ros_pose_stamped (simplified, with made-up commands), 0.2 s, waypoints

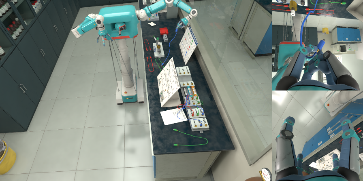R 401 -120 1290, 0 0 -100, 0 100 0, 126, tips 0 -73 123, 72 0 123, 0 72 123, -72 0 123. L 204 631 1241, 15 -78 -61, 64 55 -54, 0, tips 0 -17 96, 10 0 123, 0 17 68, -6 0 123. Base. Camera 1940 223 2226, -67 -4 -74, 3 100 -8
right_pose: {position: {x: 0.4010, y: -0.1200, z: 1.2897}, orientation: {x: 0.000, y: -1.000, z: 0.000, w: 0.001}}
right_gripper: {position: 0.1261}
right_thumb: {thumb_x: 0.0000, thumb_y: -0.0726, thumb_z: 0.1232}
right_index: {index_x: 0.0724, index_y: 0.0000, index_z: 0.1233}
right_middle: {middle_x: 0.0000, middle_y: 0.0724, middle_z: 0.1233}
right_ring: {ring_x: -0.0724, ring_y: 0.0000, ring_z: 0.1233}
left_pose: {position: {x: 0.2038, y: 0.6313, z: 1.2415}, orientation: {x: 0.280, y: 0.854, z: -0.385, w: 0.212}}
left_gripper: {position: 0.0000}
left_thumb: {thumb_x: 0.0000, thumb_y: -0.0175, thumb_z: 0.0961}
left_index: {index_x: 0.0097, index_y: 0.0000, index_z: 0.1233}
left_middle: {middle_x: 0.0000, middle_y: 0.0167, middle_z: 0.0682}
left_ring: {ring_x: -0.0061, ring_y: 0.0000, ring_z: 0.1230}
base: {forward: 0.0000, left: 0.0000, turn_left: 0.000}

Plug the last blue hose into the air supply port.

right_pose: {position: {x: 0.4011, y: -0.1201, z: 1.2897}, orientation: {x: 0.000, y: -1.000, z: 0.000, w: 0.001}}
right_thumb: {thumb_x: 0.0000, thumb_y: -0.0725, thumb_z: 0.1232}
left_pose: {position: {x: 0.2035, y: 0.6324, z: 1.2434}, orientation: {x: 0.254, y: 0.859, z: -0.386, w: 0.220}}
left_thumb: {thumb_x: 0.0000, thumb_y: -0.0233, thumb_z: 0.0852}
left_index: {index_x: -0.0016, index_y: 0.0000, index_z: 0.1173}
left_middle: {middle_x: 0.0000, middle_y: 0.0175, middle_z: 0.0788}
left_ring: {ring_x: 0.0052, ring_y: 0.0000, ring_z: 0.1165}
